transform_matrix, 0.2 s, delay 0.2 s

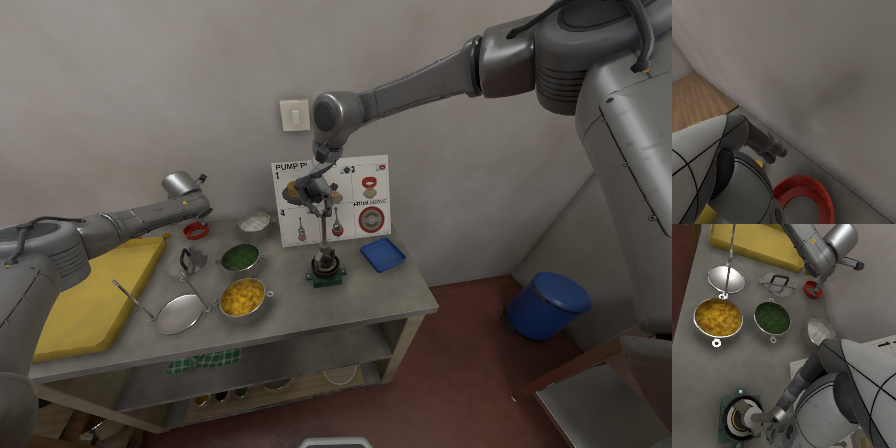R 597 26 258, -14 -31 -94, 40 85 -34, 5, tips 16 35 134, 17 66 136, 7 47 80, -11 44 72. L 810 537 65, 23 -5 -97, -20 -98 0, 101, tips 9 8 134, 26 -109 136, 6 -111 135, -11 -43 72. Base. Camera 142 1 604, 76 -2 -65, -2 -100 0
right matrix: -0.907 0.396 -0.141 0.597 0.420 0.853 -0.309 0.026 -0.002 -0.340 -0.941 0.258; gripper: 0.005; thumb: 0.016 0.035 0.134; index: 0.017 0.066 0.136; middle: 0.007 0.047 0.080; ring: -0.011 0.044 0.072
left matrix: 0.951 -0.200 0.234 0.810 -0.195 -0.980 -0.048 0.537 0.239 0.000 -0.971 0.065; gripper: 0.101; thumb: 0.009 0.008 0.134; index: 0.026 -0.109 0.136; middle: 0.006 -0.111 0.135; ring: -0.011 -0.043 0.072
base: 0.000 0.000 0.000

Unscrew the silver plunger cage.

right matrix: -0.998 -0.058 0.019 0.596 -0.061 0.938 -0.341 0.027 0.002 -0.342 -0.940 0.258; gripper: 0.000; thumb: 0.018 0.054 0.128; index: 0.020 0.046 0.128; middle: 0.007 0.047 0.077; ring: -0.011 0.044 0.069
left gripper: 0.102; index: 0.026 -0.110 0.136
